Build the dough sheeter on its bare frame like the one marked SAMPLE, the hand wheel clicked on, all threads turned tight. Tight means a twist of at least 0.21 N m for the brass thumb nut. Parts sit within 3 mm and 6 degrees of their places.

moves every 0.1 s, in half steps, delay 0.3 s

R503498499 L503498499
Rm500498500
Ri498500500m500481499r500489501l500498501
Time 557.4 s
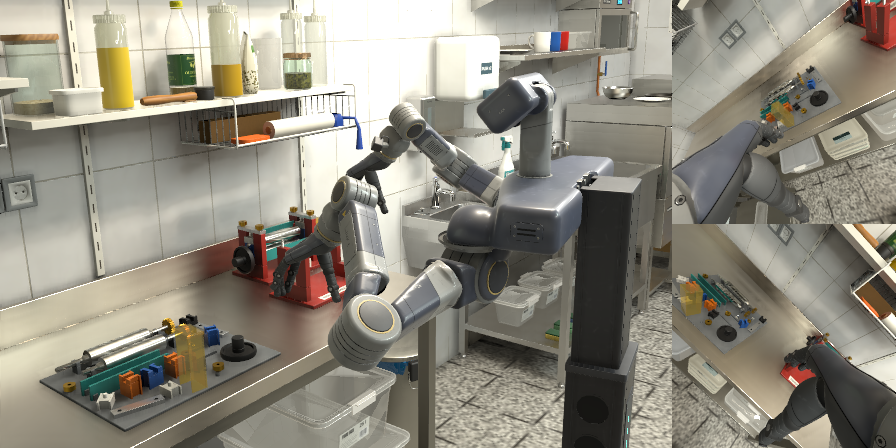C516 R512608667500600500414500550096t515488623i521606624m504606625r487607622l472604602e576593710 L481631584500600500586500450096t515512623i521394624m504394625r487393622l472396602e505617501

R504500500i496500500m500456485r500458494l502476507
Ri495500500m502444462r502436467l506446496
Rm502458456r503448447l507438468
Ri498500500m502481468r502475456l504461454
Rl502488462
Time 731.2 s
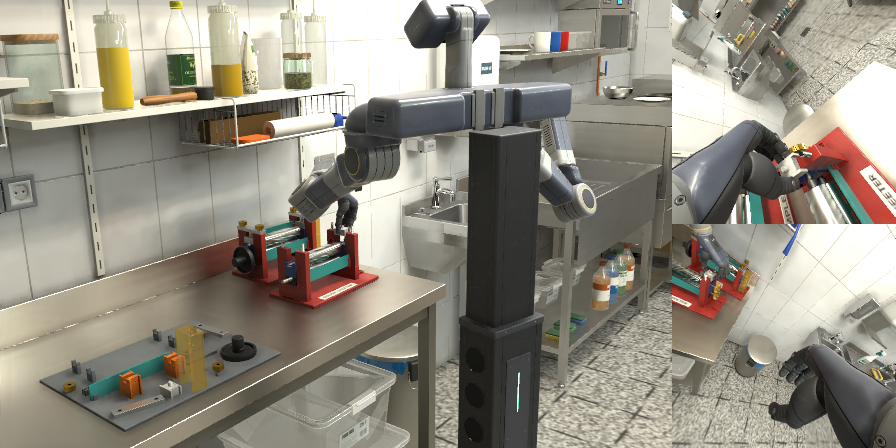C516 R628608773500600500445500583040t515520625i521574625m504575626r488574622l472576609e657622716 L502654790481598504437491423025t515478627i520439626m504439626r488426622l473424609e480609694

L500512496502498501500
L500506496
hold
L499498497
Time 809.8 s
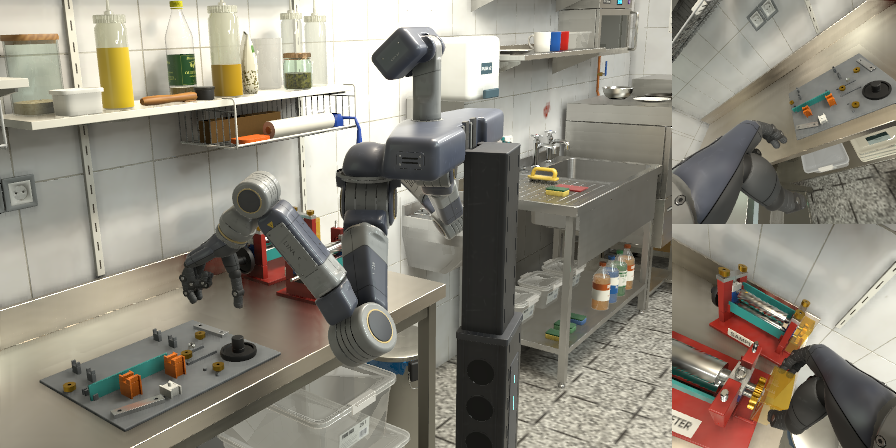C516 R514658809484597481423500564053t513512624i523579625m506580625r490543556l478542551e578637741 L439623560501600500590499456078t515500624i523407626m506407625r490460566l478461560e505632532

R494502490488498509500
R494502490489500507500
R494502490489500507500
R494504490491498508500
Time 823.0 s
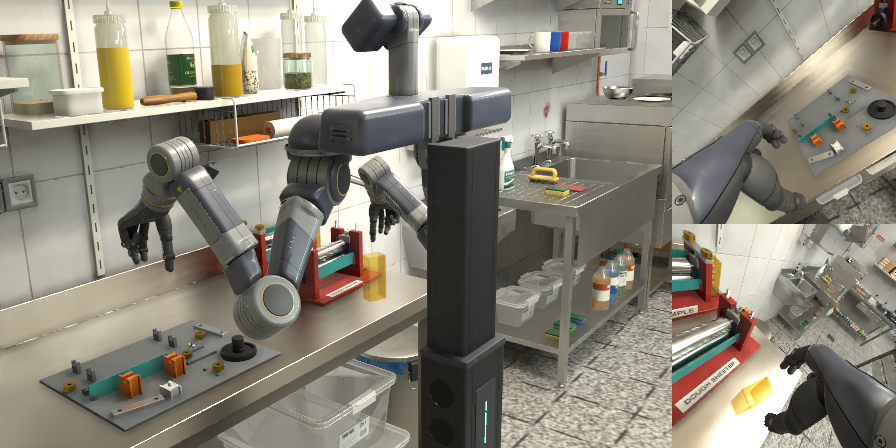C516 R526648745492600504547501588068t515506624i524588626m506588625r490540566l479539560e568645685 L408608574501600500574500433078t515500624i523407626m506407625r490460566l478461560e465617531

R501506498498518496500e443504474
R499506502498518499500e446502478
R501506503498520499500e446498478
R501508503498526496500e440492479
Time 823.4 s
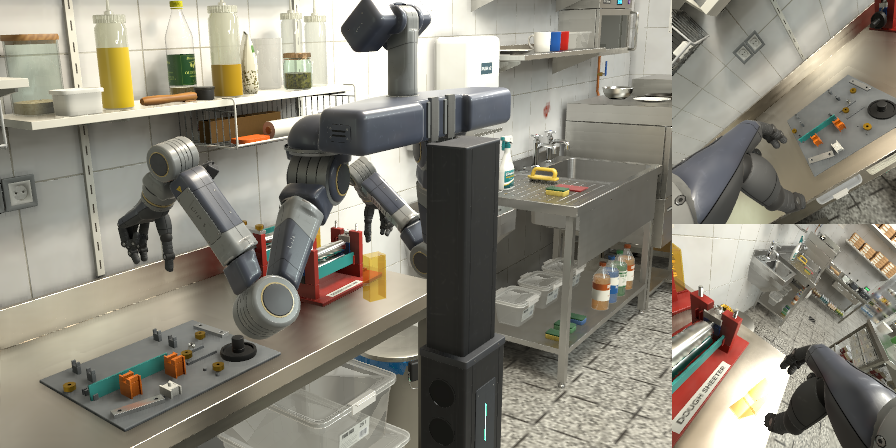C516 R525648746495600504564500577068t515506624i524588626m506588625r490540566l479539560e556646683 L408608574501600500575499433078t515500624i523407626m506407625r490460566l478461560e465617531

R498510503496532495500e432488481
R497512501495532497500e431486483
R498518499497526498500e454490487
R500528500498518499500
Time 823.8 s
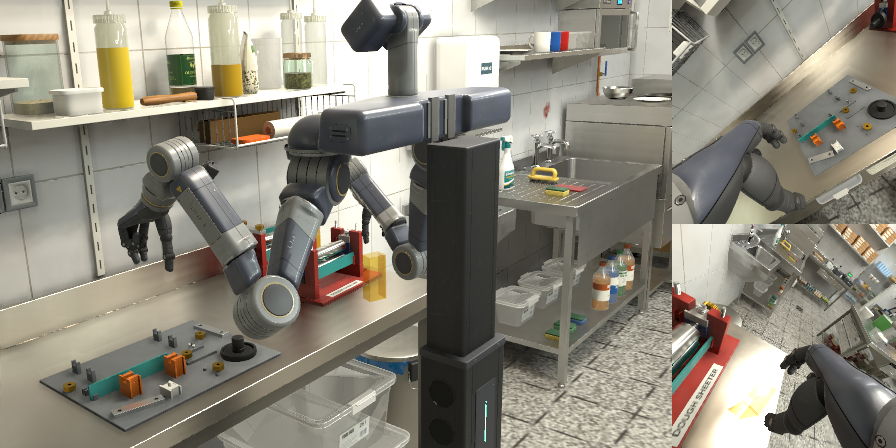C516 R525650747497600503576500565068t515506624i524588626m506588625r490540566l479539560e544646678 L408608574501600500574499433078t515500624i523407626m506407625r490460566l478461560e465617531

R502522501498510499500
R504510500
hold
hold
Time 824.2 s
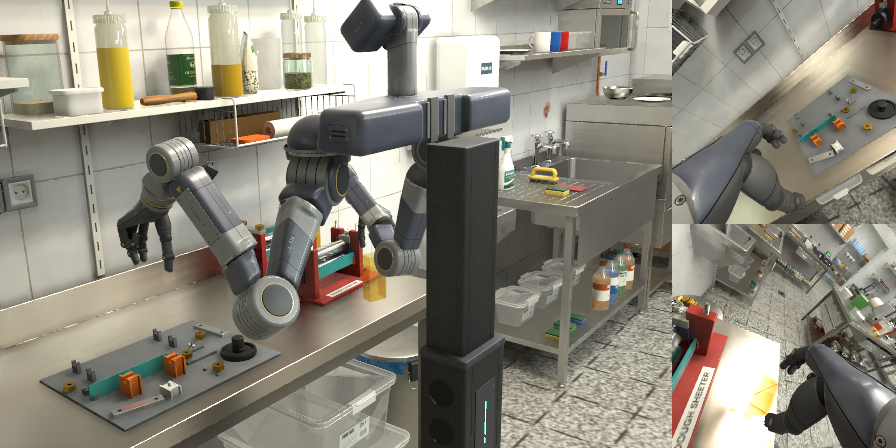C516 R524654747500600500587500549068t515506624i524588626m506588625r490540566l479539560e534644676 L408608574501600500574499433078t515500624i523407626m506407625r490460566l478461560e465617531

R500516500502502501500
R497532501502504501500
R497538501500504500500
R500536500
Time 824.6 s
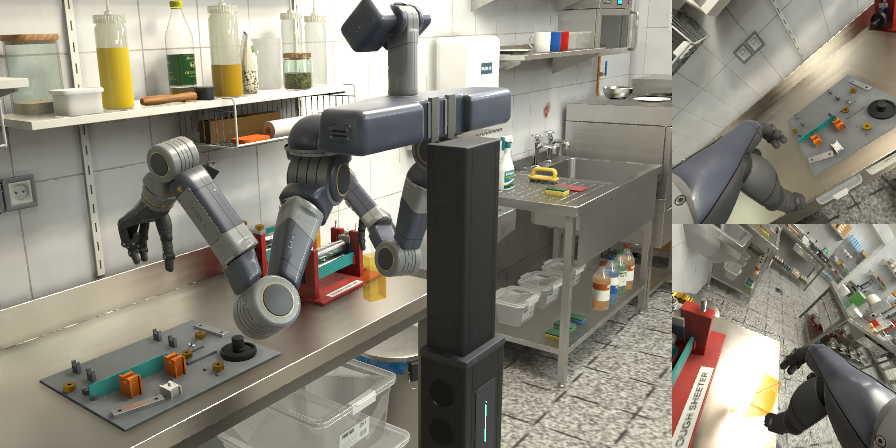C516 R524655747500600500588500548068t515506624i524588626m506588625r490540566l479539560e534644676 L408608574501600500575499433078t515500624i523407626m506407625r490460566l478461560e465617531

R503530499
R504522500
R504510500
hold
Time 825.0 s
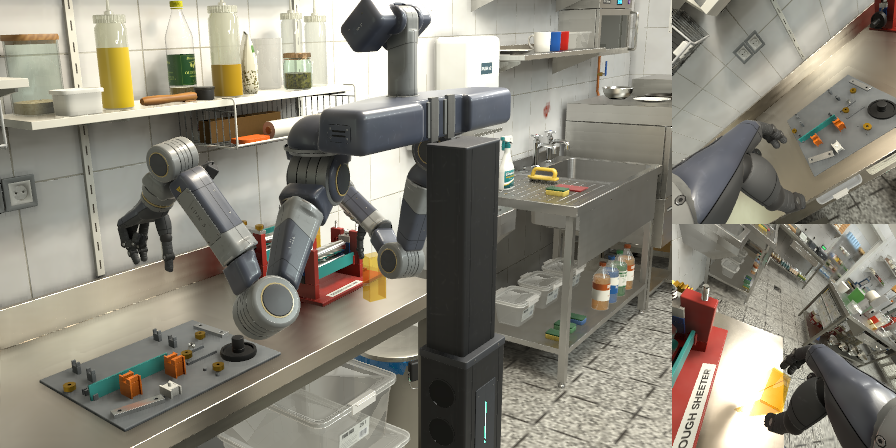C516 R523663747500600500589500546068t515506624i524588626m506588625r490540566l479539560e537645674 L408608574501600500574499433078t515500624i523407626m506407625r490460566l478461560e465617531

R503500499
hold
Rt500504500i500497500m500496500
Rt500505500i500496500m500495500
Rt500505500m500495500
Rt500505500i500496500m500495500
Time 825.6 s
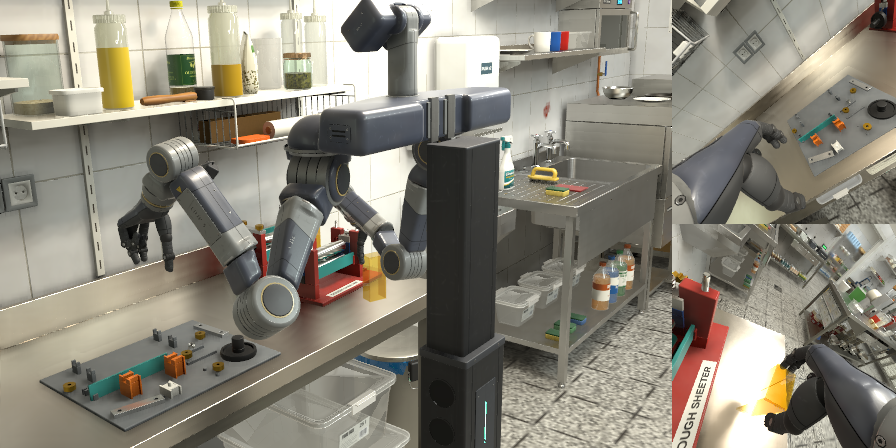C516 R523666747500600500589500546068t515506624i524588626m506588625r490540566l479539560e538645673 L408608574501600500574499433078t515500624i523407626m506407625r490460566l478461560e465617531

Rt500504500i500496500m500495500
Rt500504500i500496500m500500501
Rt500499500i500495500m500501500
Ri500499500
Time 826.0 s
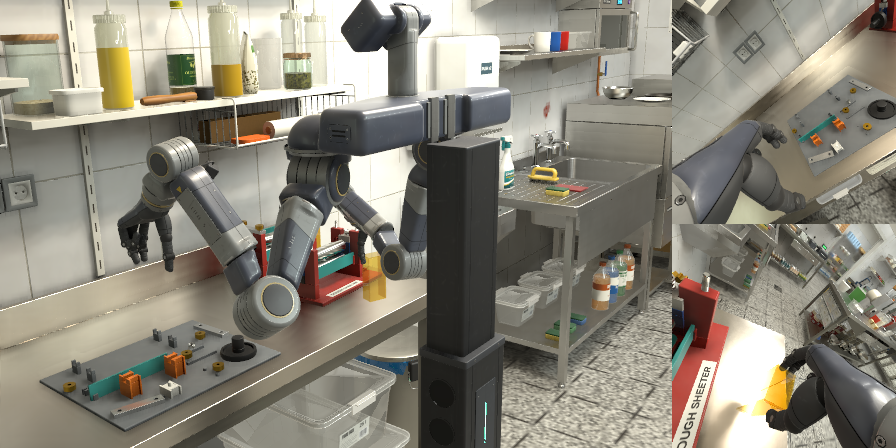C516 R523666747500600500589500546058t515511624i524584626m506583625r490540566l479539560e538645673 L408608574501600500574499433078t515500624i523407626m506407625r490460566l478461560e465617531

Rt500508500i500497500m500495499r500500499l500500499
Rt501518498i499494499m500491498r500500497l501500497
R504496500t501524497i499490499m500489498
R509476496r500500497l501501497
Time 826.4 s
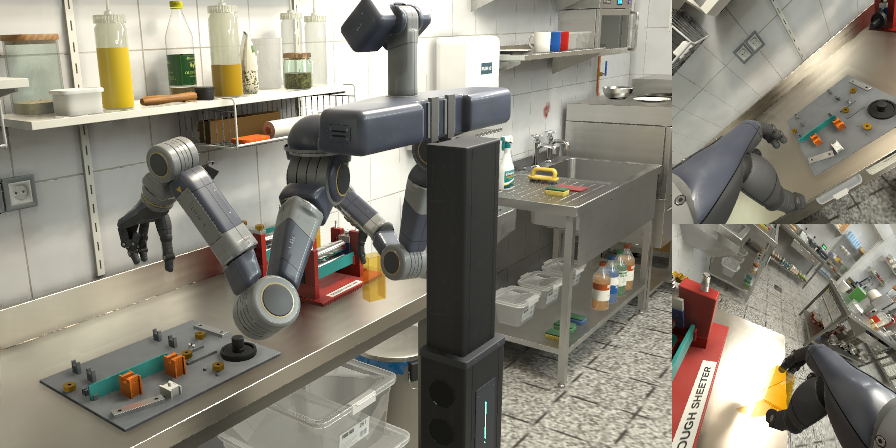C516 R523666747500600500589500546057t515510624i524581626m506583625r490540566l479539560e538645673 L408608574501600500574499433078t515500624i523407626m506407625r490460566l478461560e465617531

R518452497502496501500i499488499m500488498r500500497l501500497
R539442513502476501500t501522496
R553446536503452502500r500500497l500500498
R548462560505438503500
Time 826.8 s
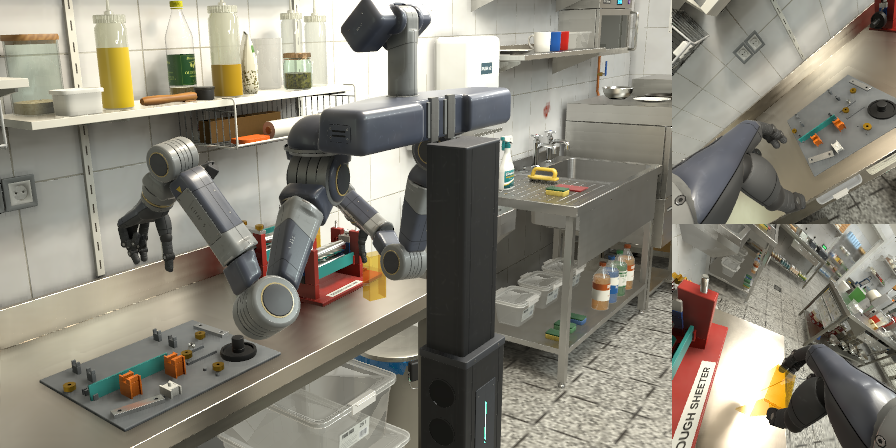C516 R524664747500600500589500546053t515513625i524581626m506581625r490540563l479539557e538645673 L408608574501600500574499433078t515500624i523407626m506407625r490460566l478461560e465617531

R534476577505434503500r499500497l500500498
R521486584505434503500
R510492582507432504500r500501497l500501498
R506496577506432506500
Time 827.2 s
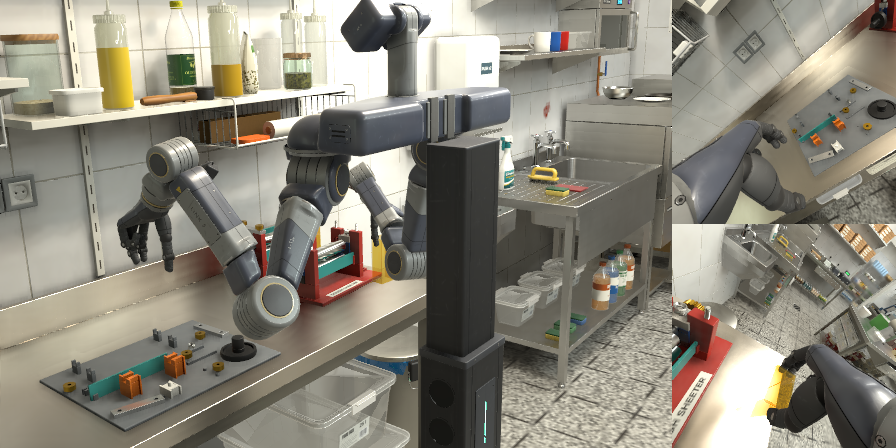C516 R532653754498600502571500570053t515513624i524580626m507581625r491540560l479539554e541646674 L408608574501600500574500433078t515500624i523407626m506407625r490460566l478461560e465617531

R504498576504432505500
R501498577503432506500
R497500577502432508500t502522496r499501499l500501499
R494504578502432508500
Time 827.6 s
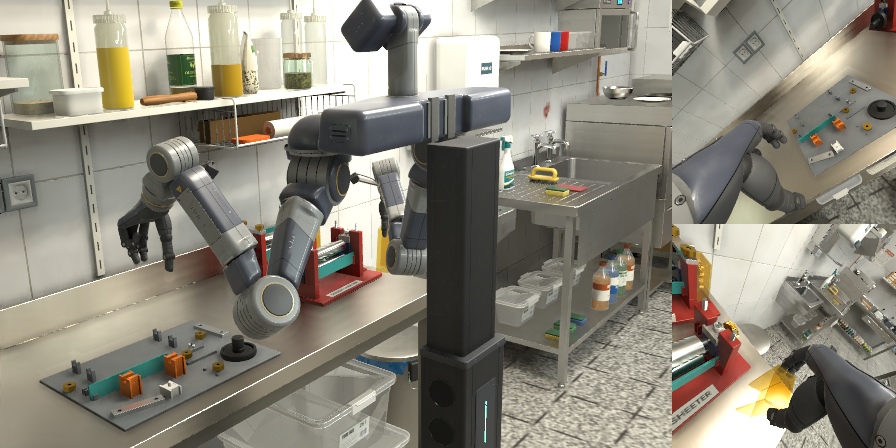C516 R535651771494600503528499596053t515513624i524580626m507581625r490541557l479540552e540645681 L408608574501600500574499433078t515500624i523407626m506407625r490460566l478461560e465617531

R489506579502432508500
R483508580502434508500
R477508579500436507500
R474510568499446506500
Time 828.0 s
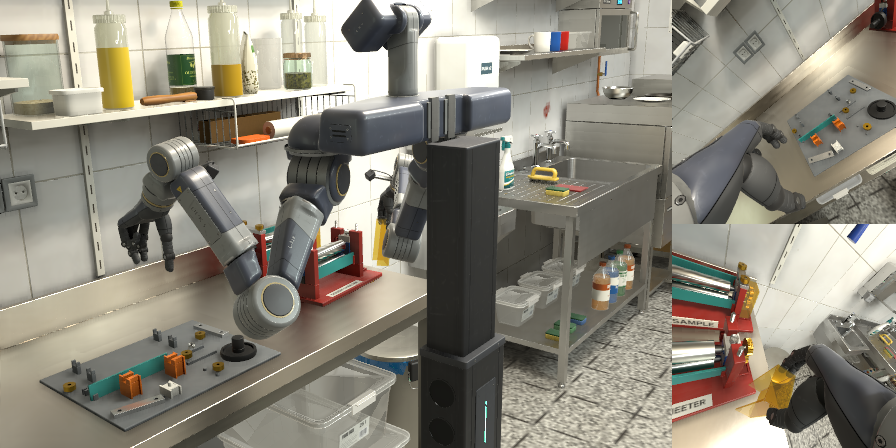C516 R535651788488599500478497598053t515513624i524580626m507581625r490542556l478541551e539639697 L408608574501600500575500433078t515500624i523407626m506407625r490460566l478461560e465617531

R470512556500456504500
R466512550500462504500
R458512533500468504500
R443514506499480502500
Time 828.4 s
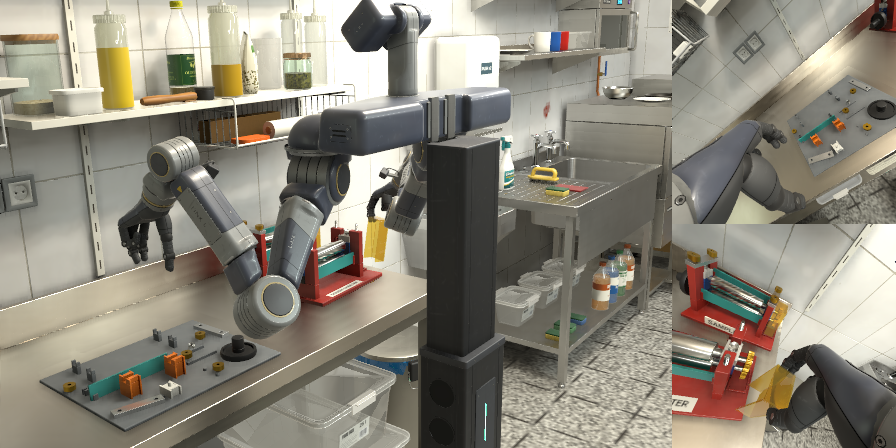C516 R531653805485599494437496578053t516513624i524580626m507581625r490542556l478541551e543626718 L408608575501600500574499433078t515500624i523407626m506407625r490460566l478461560e465617531

R438514483
R450506466500498500500
R472500465
R489498480
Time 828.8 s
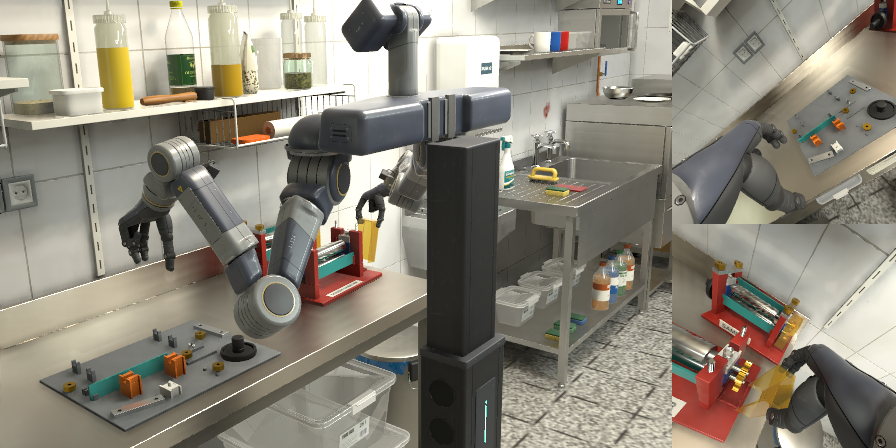C516 R522657812485598490421495562053t516513624i524580626m507581625r490542556l478541551e546614728 L408608575501600500574500433078t515500624i523407626m506407625r490460566l478461560e465617531

hold
hold
hold
R501500498
